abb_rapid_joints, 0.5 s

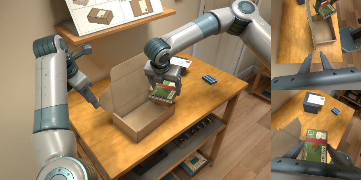R joints 119 17 -109 97 -76 100 -33, 603 -138 120, 9 -42 -90, -97 -25 2, 99. L joints 96 26 -64 64 99 -106 -51, 721 159 181, -2 -34 -94, -100 8 0, 36. Torso joints 530. Base. Camera 224 455 668, 54 -57 -62, -74 -67 -3
T_ROB_R: MoveAbsJ [119.1,17.4,-109.1,96.5,-76.2,100.2,-33.1], vmax, fine, tool0;
T_ROB_R: g_MoveTo 99.4;
T_ROB_L: MoveAbsJ [96.2,26.2,-64.2,64.2,99.3,-105.8,-50.8], vmax, fine, tool0;
T_ROB_L: g_MoveTo 36.0;
Set_torso [530.0];
Set_base [0.0,0.0,0.0];

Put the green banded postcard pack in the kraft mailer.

T_ROB_R: MoveAbsJ [115.0,-4.6,-116.1,69.6,-68.1,104.4,-22.5], vmax, fine, tool0;
T_ROB_R: g_MoveTo 89.6;
T_ROB_L: MoveAbsJ [96.2,26.2,-64.2,64.3,99.3,-105.7,-50.7], vmax, fine, tool0;
